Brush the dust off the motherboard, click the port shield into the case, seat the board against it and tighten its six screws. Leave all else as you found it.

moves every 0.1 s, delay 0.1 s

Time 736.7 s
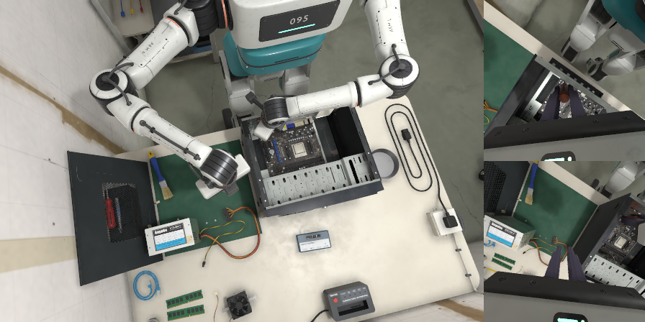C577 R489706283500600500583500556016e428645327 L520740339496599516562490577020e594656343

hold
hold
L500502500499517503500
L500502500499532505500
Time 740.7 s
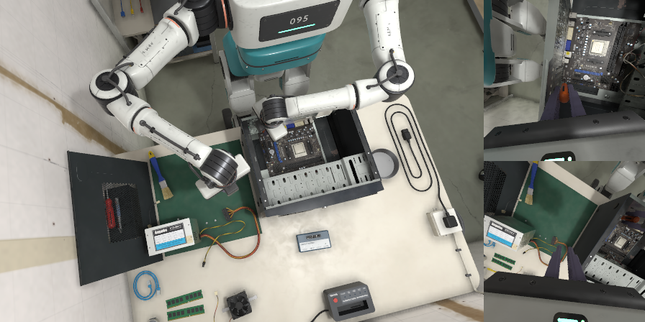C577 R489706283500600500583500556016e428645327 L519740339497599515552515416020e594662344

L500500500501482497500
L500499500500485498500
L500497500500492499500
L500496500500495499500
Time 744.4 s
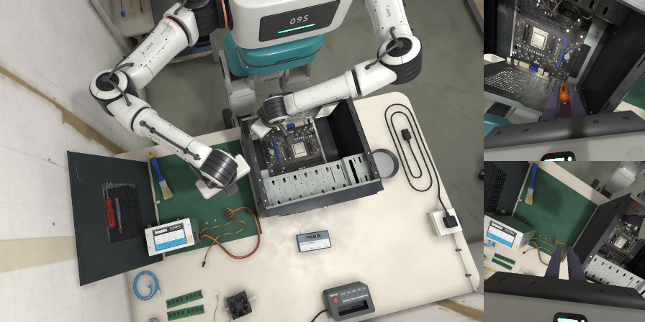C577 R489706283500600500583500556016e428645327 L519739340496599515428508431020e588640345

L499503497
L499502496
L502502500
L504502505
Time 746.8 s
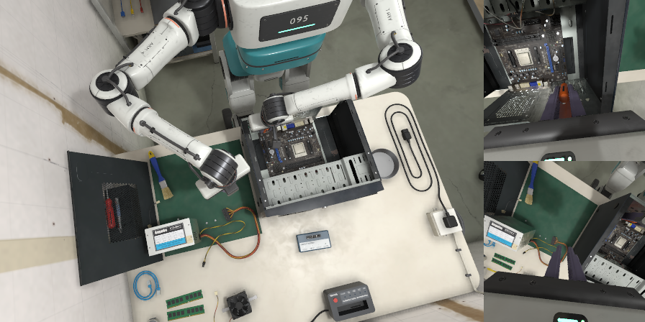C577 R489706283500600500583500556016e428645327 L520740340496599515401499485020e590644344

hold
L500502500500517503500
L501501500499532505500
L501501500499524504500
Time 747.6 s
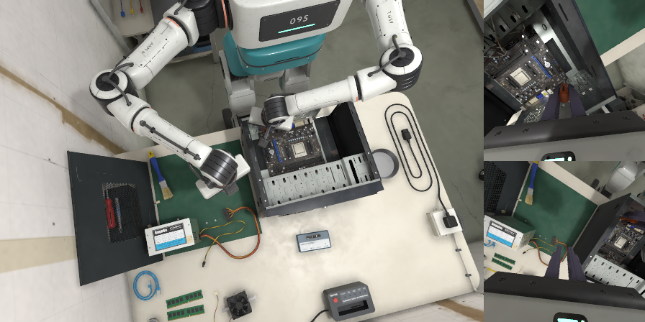C577 R489706283500600500583500556016e428645327 L520740340496599515402493519020e591647344

L500501500499532505500
L501502500499523504500
L500502500500508501500
L500501500500502500500
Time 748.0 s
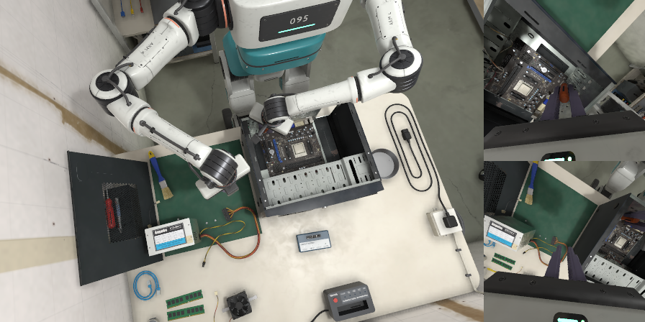C577 R489706283500600500583500556016e428645327 L520740340496599515413489547020e592648344

hold
L500501500500503501500
L500502500500517503500
L500502500499530504500
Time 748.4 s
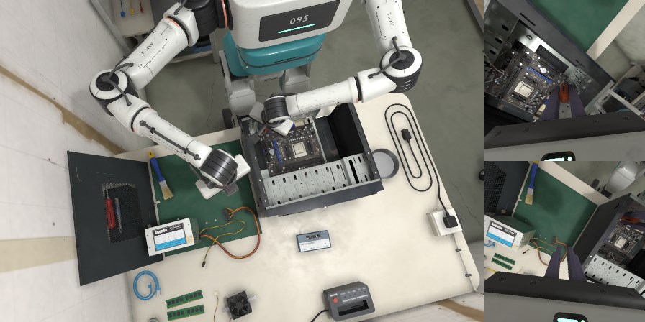C577 R489706283500600500583500556016e428645327 L520740340496599515416488552020e592649344

L500501500499522503500
hold
L501501500500502501500
hold
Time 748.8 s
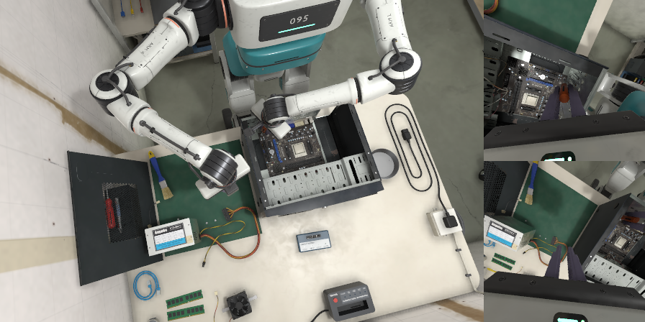C577 R489706283500600500583500556016e428645327 L520740340496599515432486572020e593650344

hold
L500501500499517502500
L500501500499532504500
L500501500499524503500
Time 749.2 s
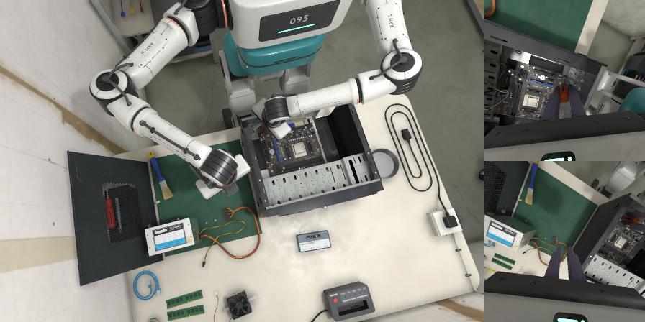C577 R489706283500600500583500556016e428645327 L520740340496599515451485586020e593651344

hold
hold
hold
L501502500500518503500
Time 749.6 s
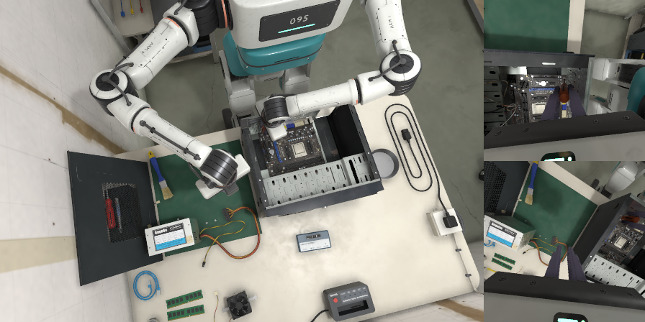C577 R489706283500600500583500556016e428645327 L520740340496599515458485590020e593652344

L501502500499532505500
L500501500499523503500
L500501500500508501500
hold
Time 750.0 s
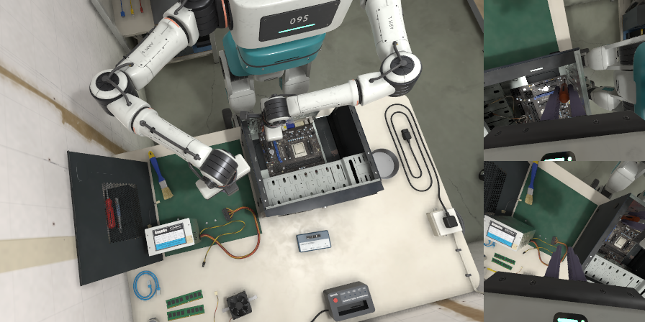C577 R489706283500600500583500556016e428645327 L520740340496599515488484598020e594653343

L500501500500501500500
hold
L500501500500503500500
L500502500500517503500
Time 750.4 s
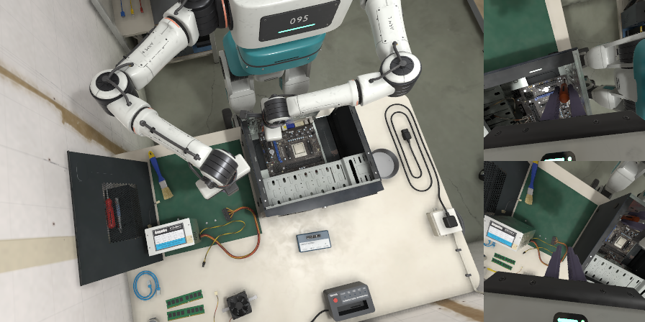C577 R489706283500600500583500556016e428645327 L520740340496599515489484598020e594653343

L500502500499530505500
L500501500499523503500
L500502500500509501500
hold
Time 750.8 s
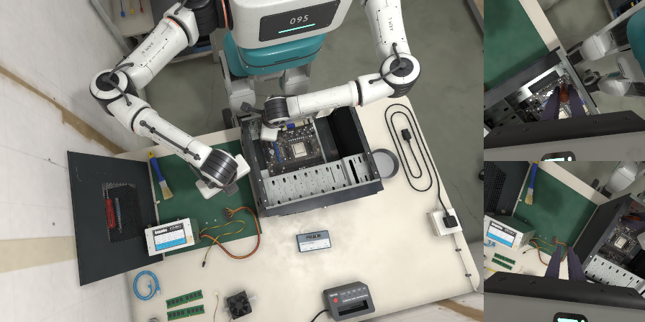C577 R489706283500600500583500556016e428645327 L520740339496599515519486597020e594655343

hold
L500501500499518503500
L500501500499532505500
L500501500499523503500
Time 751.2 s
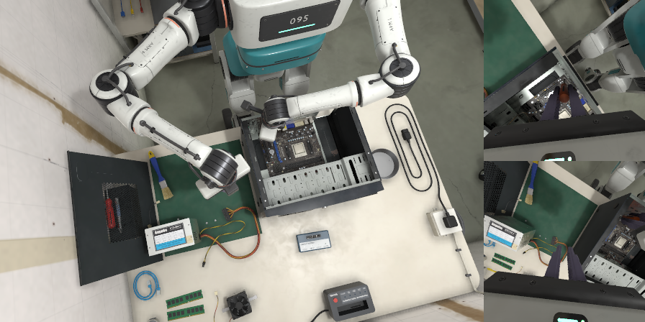C577 R489706283500600500583500556016e428645327 L520740339496599515536487592020e594656343

L500501500500509501500
hold
hold
L500501500499517503500
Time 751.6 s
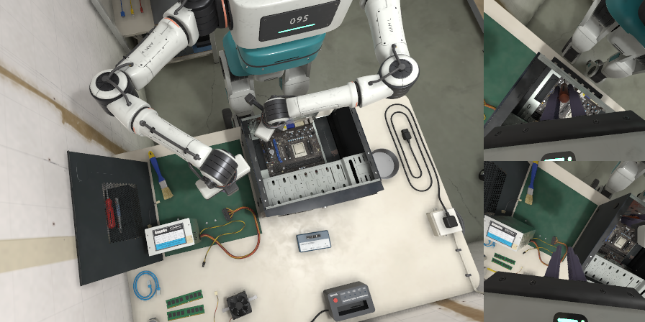C577 R489706283500600500583500556016e428645327 L520740339496599516549488586020e594656343

L500501500499532505500e500501499
L500501500499524504500
hold
hold
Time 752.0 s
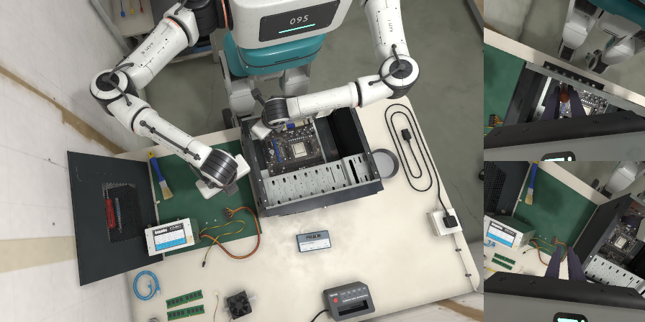C577 R489706283500600500583500556016e428645327 L520740339496599516573492568020e595656343

L500501500499518502500
L500501500499532505500
L500502500499524503500
hold
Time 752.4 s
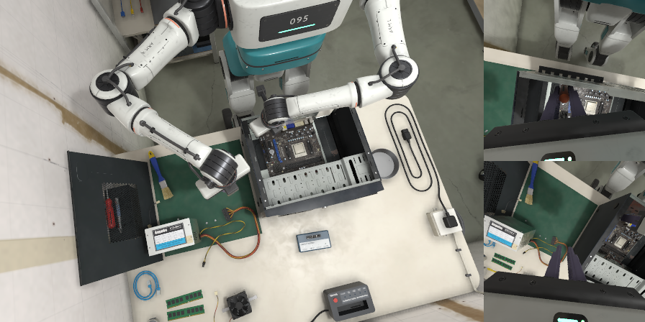C577 R489706283500600500583500556016e428645327 L520740339496599516589497545020e594657343

L500502500500502500500
hold
hold
L500501500499518503500
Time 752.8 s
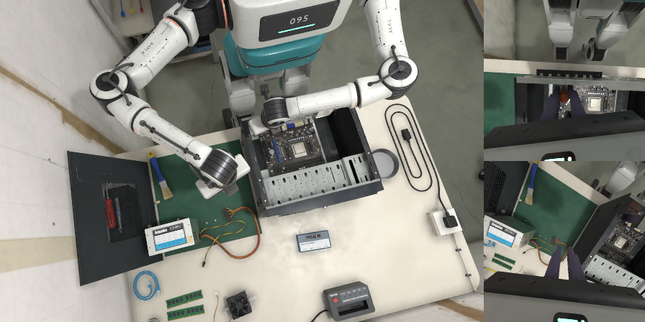C577 R489706283500600500583500556016e428645327 L520740339496599516591497542020e594657343

L500501500499532505500
L500502500499524504500
hold
hold
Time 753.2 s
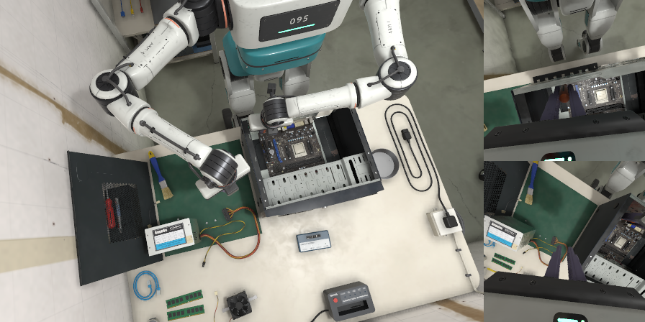C577 R489706283500600500583500556016e428645327 L520740339496599515599501515020e594658344

hold
L500502500500510501500
L500502500499517502500
L500502500500513502500
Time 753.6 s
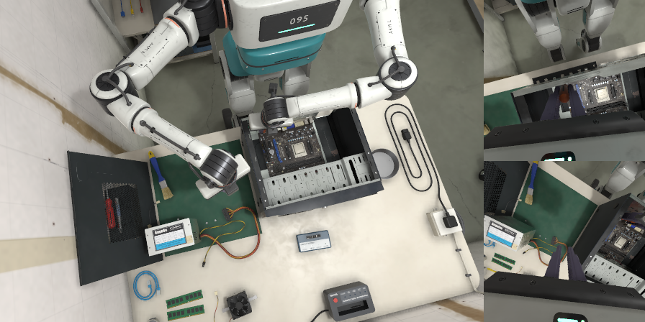C577 R489706283500600500583500556016e428645327 L520740339497599515600502507020e594659343

L501502499500507501500
hold
hold
L501501499500492499500
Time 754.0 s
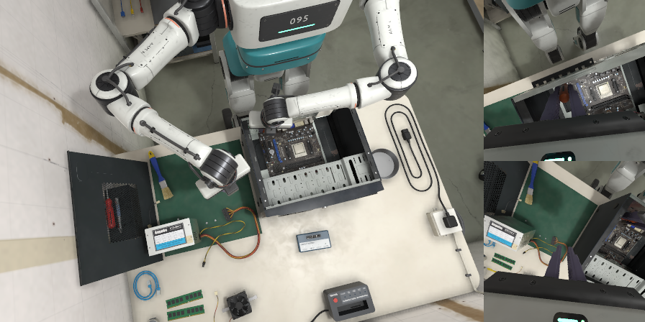C577 R489706283500600500583500556016e428645327 L520740339496599516600504501020e594659344

L501501499501482497500
L500499499501486497500
L500497500500493498500
L500496500499496499500
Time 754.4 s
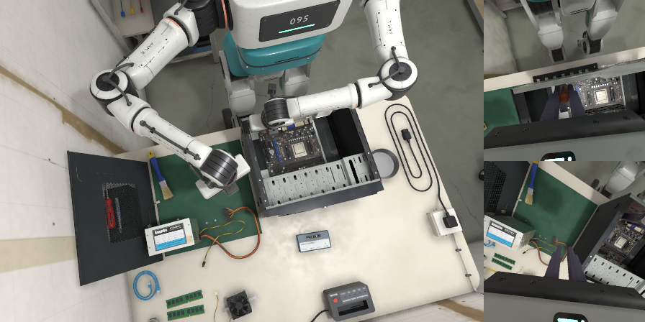C577 R489706283500600500583500556016e428645327 L520740339496599516598500522020e595658343

L501494499500497499500
hold
hold
hold
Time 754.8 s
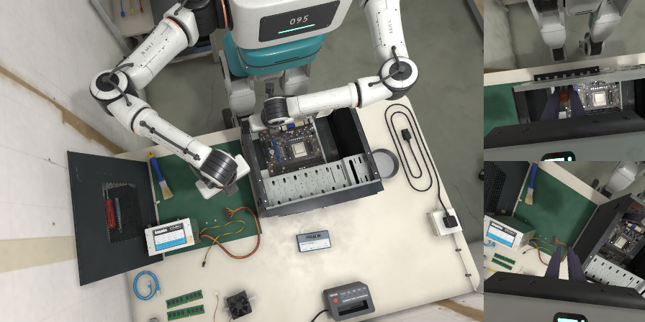C577 R489706283500600500583500556016e428645327 L520739339496599515597500525020e595658344

L500496499500496499500
L501496499500492498500
L501496499500494499500
hold
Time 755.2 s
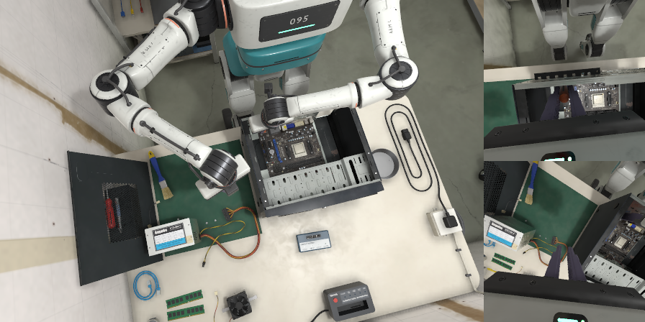C577 R489706283500600500583500556016e428645327 L520740339496599515595499532020e595658344

L500495499
L500495499
L500495499500500499500
L500496499501496499500
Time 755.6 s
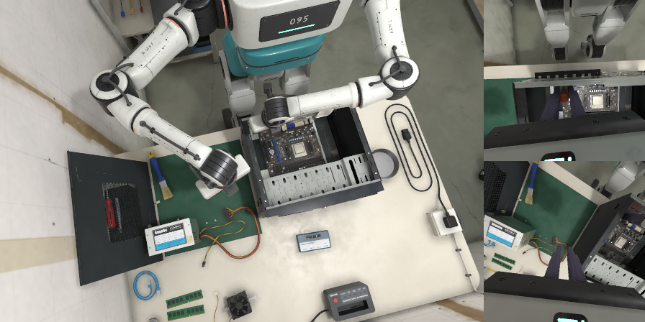C577 R489706283500600500583500556016e428645327 L520739339496599515594499533020e595658344

L500497499501492498500
L501497500500494499500
hold
hold
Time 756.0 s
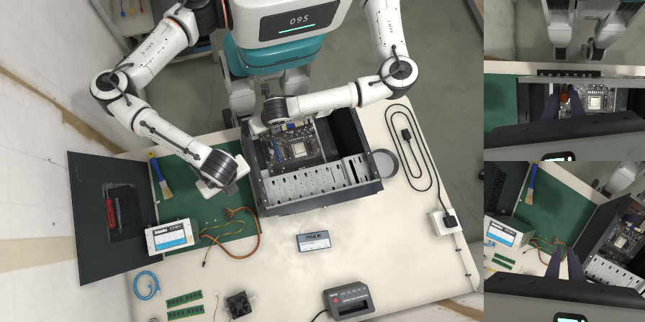C577 R489706283500600500583500556016e428645327 L520738339496599515591497541020e595657344

hold
L500490499501478496500
L501479497502456493500e499482500
L502477495502449492500e500477501
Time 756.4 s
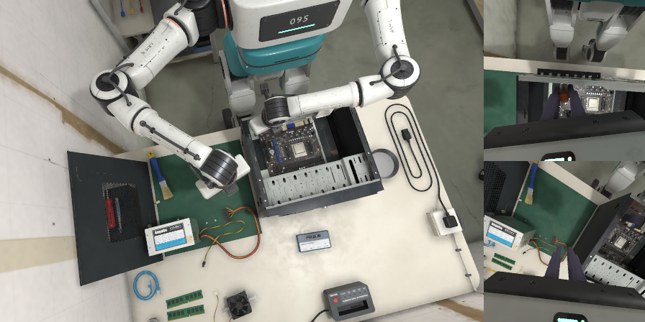C577 R489706283500600500583500556016e428645327 L520735339496599515579493561020e595653344

L503481492501448492500e502479502
L503487487500448492500
L504492481499448493500
L505498479499448493500
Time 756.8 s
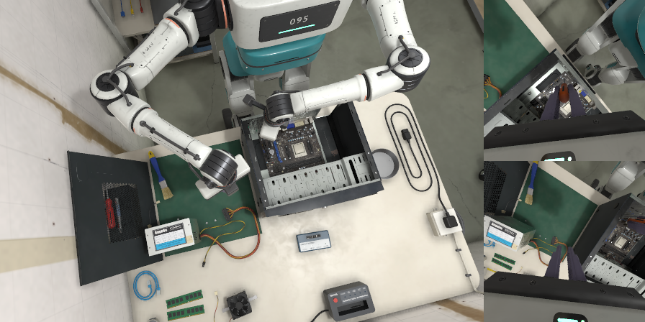C577 R489706283500600500583500556016e428645327 L521728334497599514512487598020e595646344

L506499476498448493500
L506500476498448494500
L506499475497448495500
L506500475497448495500
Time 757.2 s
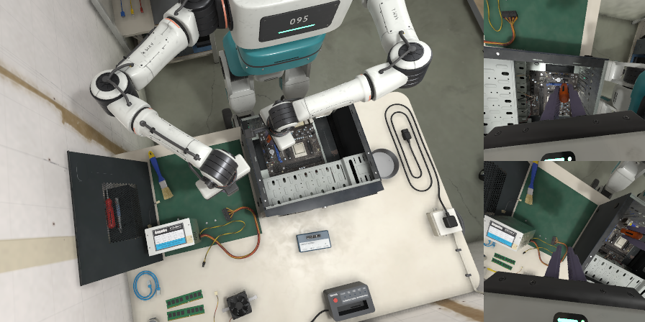C577 R489706283500600500583500556016e428645327 L524728324497600509437491577020e594642345

L505500476497448495500
L505499476497448496500
L505499476497448497500
L505501478497448498500e492491502
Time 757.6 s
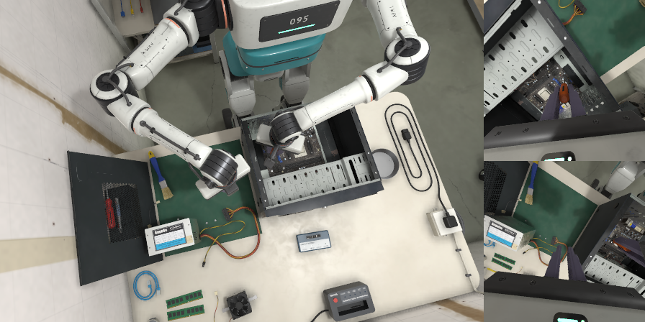C577 R489706283500600500583500556016e428645327 L527728313499600503400499509020e590640345

L504503483497448499500
L502506490498448499500
L501508495499447499500
L500509498500447500500
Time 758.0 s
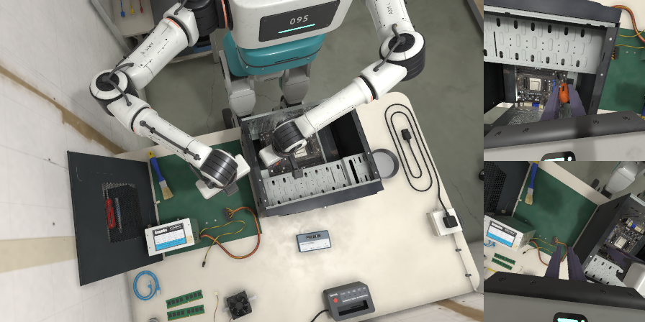C577 R489706283500600500583500556016e428645327 L528730307500600500424500435020e587637346

L500510500500448500500
L500510500500448500500
L500510499500451500500
L500509499500470500500
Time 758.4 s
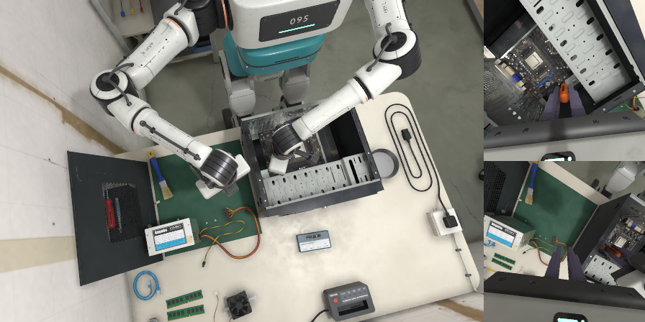C577 R489706283500600500583500556016e428645327 L528735306500600500502500400020e584636346

L499509500500490500500
L500507501
hold
hold
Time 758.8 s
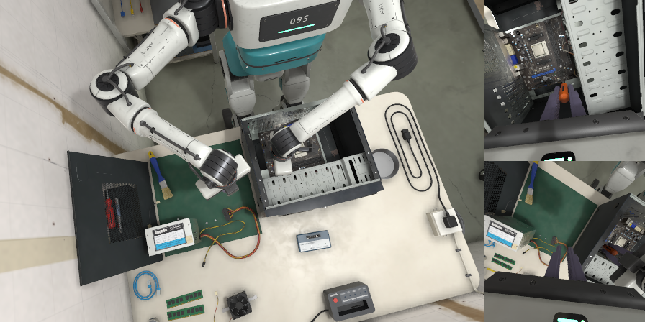C577 R489706283500600500583500556016e428645327 L528738306500600500511500401020e583637346

L500500500
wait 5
L500501500
L500503500
L500503500
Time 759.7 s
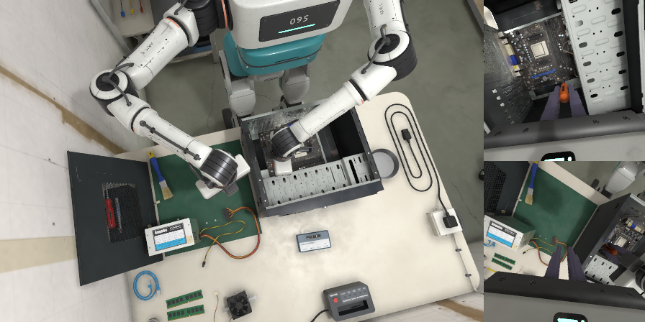C577 R489706283500600500583500556016e428645327 L528738306500600500511500401020e583638346

L500503500
hold
hold
L500502500500524500500e507509498
L500502501500548500500
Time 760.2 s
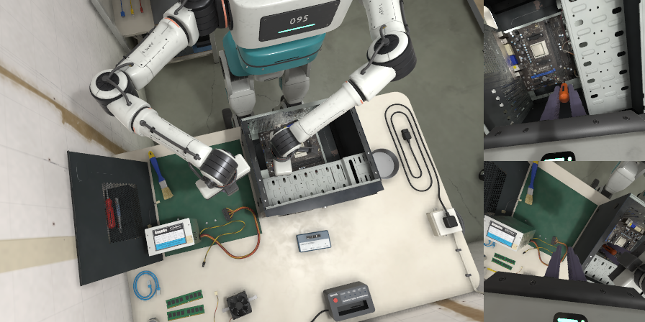C577 R489706283500600500583500556016e428645327 L528738306500600500497500400020e584639345

L501502501500556500500
L501502500500557500500
L501502500500557500500
L501502500500557500500
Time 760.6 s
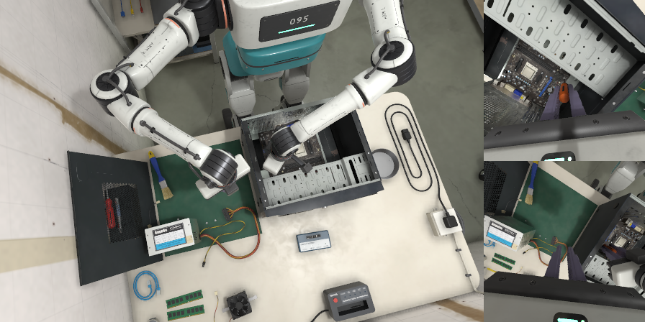C577 R489706283500600500583500556016e428645327 L528738307500600500430500429020e587644344

L501502500500557500500
L501502500500557500500
L501502500500557500500
L501502500500557500500
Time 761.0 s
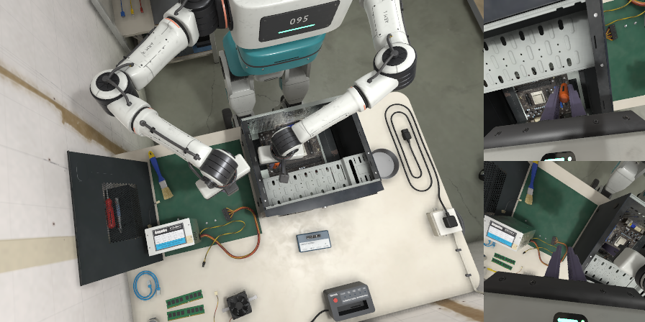C577 R489706283500600500583500556016e428645327 L528738307500600500400500506020e589647344

L501502500500557500500
L501502499500557500500
L501502499501557500500
L501502499500557500500
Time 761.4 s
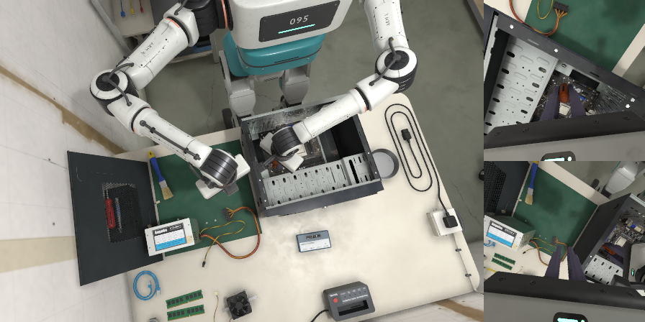C577 R489706283500600500583500556016e428645327 L528738307500600500439500580020e590650344

L500502500500557500500
L500502500500557500500
L500502499500557500500
L500502499500557500500
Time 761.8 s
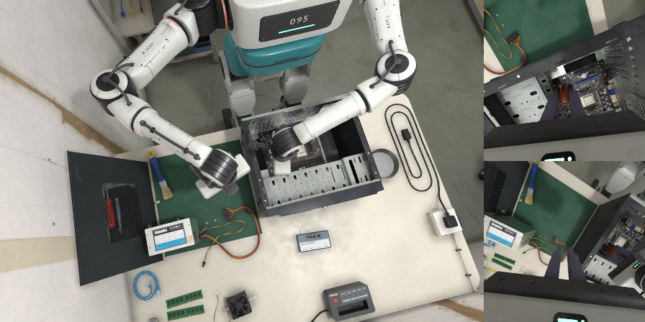C577 R489706283500600500583500556016e428645327 L528738306500600500520500598020e591653343

L500502499500557500500
L500502500500557500500
L500502500500557500500
L500502500500557500500e500501500
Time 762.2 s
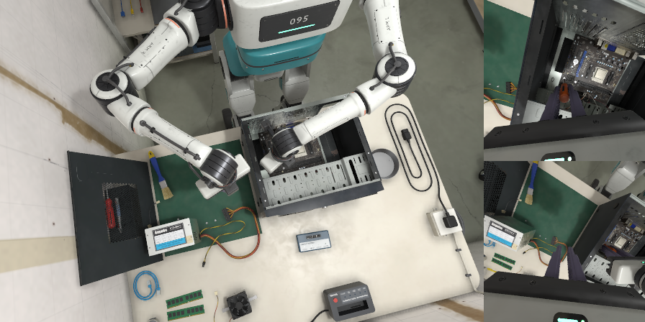C577 R489706283500600500583500556016e428645327 L528739306500600500587500549020e591655343

L500502500500557500500
L499502500500557500500
L499502500500556500500
L500502500500552500500
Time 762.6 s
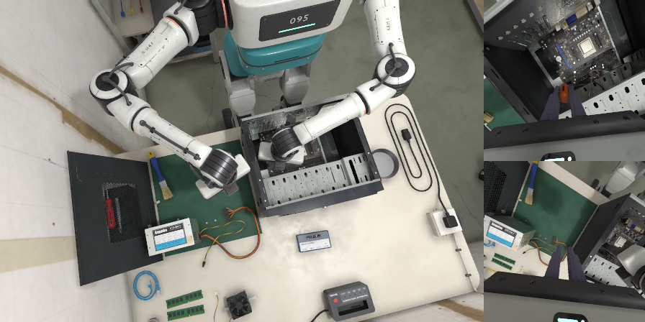C577 R489706283500600500583500556016e428645327 L528739306500600500594500466020e591655343

L500502500500533500500
L500502500500512500500
hold
hold
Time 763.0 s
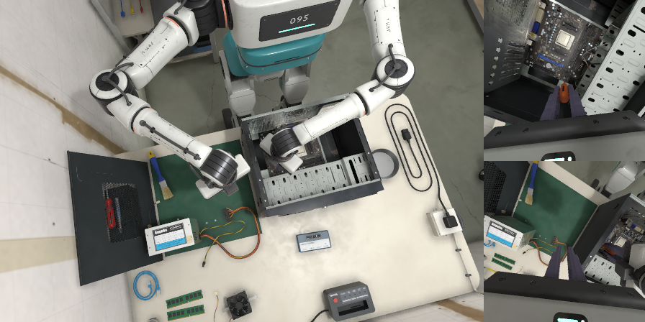C577 R489706283500600500583500556016e428645327 L528739306500600500573500432020e591656343

L500499500500499500500
L500497500500494500500
L500497500500474500500
L501498500500454500500
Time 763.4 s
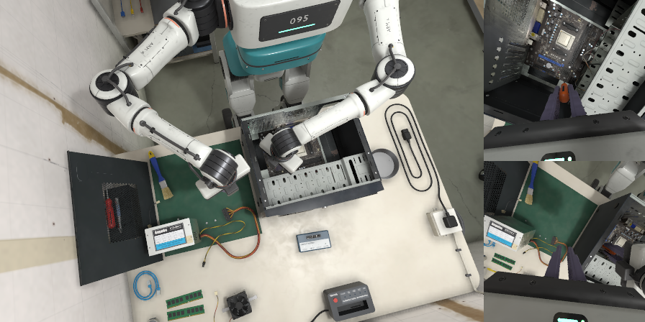C577 R489706283500600500583500556016e428645327 L528738306500600500579500439020e591655343

L501500500500445500500
L500500500500443500500
L500500500500443500500
L500500500500443500500e498494500
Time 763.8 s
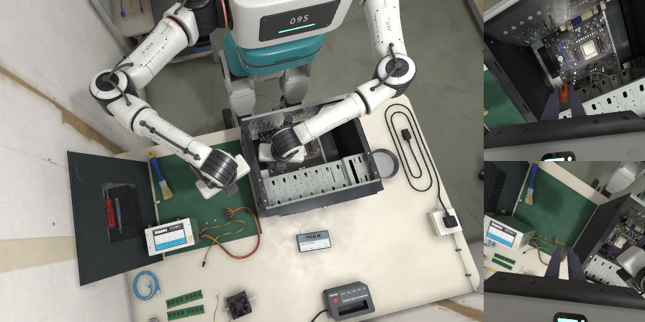C577 R489706283500600500583500556016e428645327 L528738306500600500599500517020e591654343

L501500500500443500500
L501499500500443500500
L500499501500443500500
L500500501500442500500
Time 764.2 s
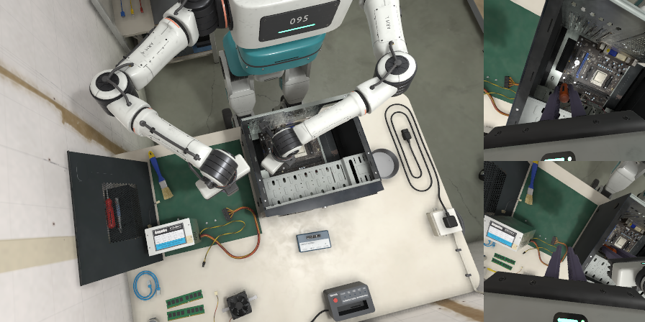C577 R489706283500600500583500556016e428645327 L528738306500600500541500591020e591652343

L500500500500442500500
L500500500500443500500
L499500500499443500500e498491501
L499500501499443500500
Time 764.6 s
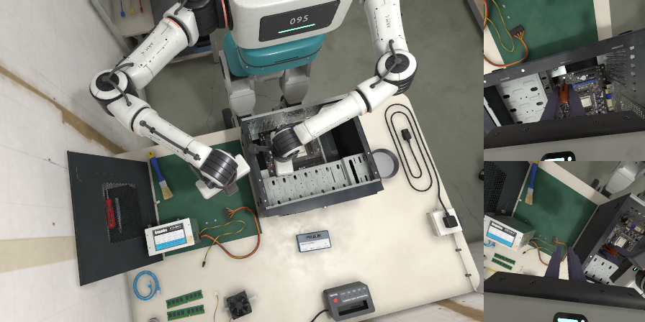C577 R489706283500600500583500556016e428645327 L528738306500600501466499594020e590650344

L500500501500443500500
L500500500500443500500
L500499500500443500500
L500499500500443500500
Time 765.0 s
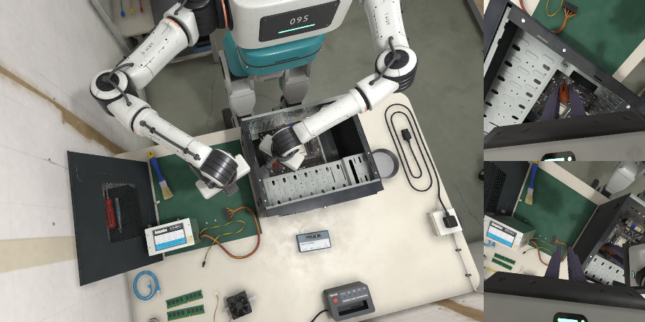C577 R489706283500600500583500556016e428645327 L528738307500600500403500525020e589647344

L500500500500442500500
L499500500500442500500
L499500500500443500500
L500500499500443500500e494489502
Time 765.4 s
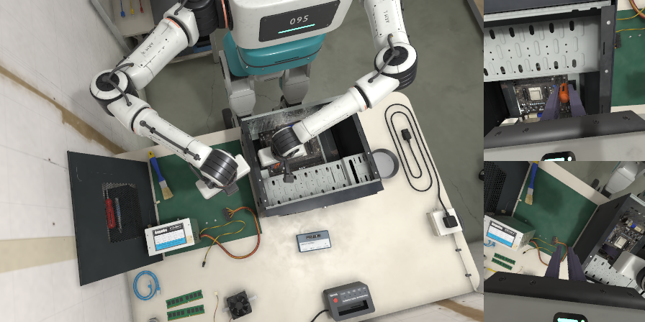C577 R489706283500600500583500556016e428645327 L528738307500600500413500451020e588645344

L500500499500443500500
L500499500500443500500
L500500500500443500500
L500501500500447500500
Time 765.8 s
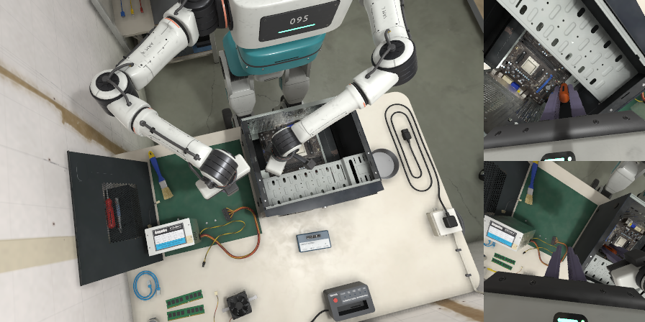C577 R489706283500600500583500556016e428645327 L528738306500600500481500402020e585640345

L500501500500467500500
L500500500500488500500
hold
hold
